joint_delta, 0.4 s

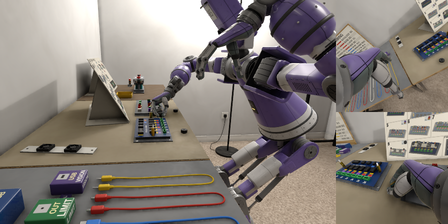R joints 130 65 -116 131 -147 29 -70, 479 -84 13, -2 66 -75, 100 3 0, 4, tips 16 32 122, 16 58 122, 6 43 67, -10 41 60. L joints 147 97 -61 127 100 -100 31, 348 367 259, 0 0 -100, -100 0 0, 96, tips 15 12 123, 21 -106 124, 4 -106 125, -13 -107 122. Torso joints 280. Base. Camera 565 965 317, -11 -96 -26, -99 12 1

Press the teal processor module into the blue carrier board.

R499500500499500499501499t500499500i500501500m500500500r500500500
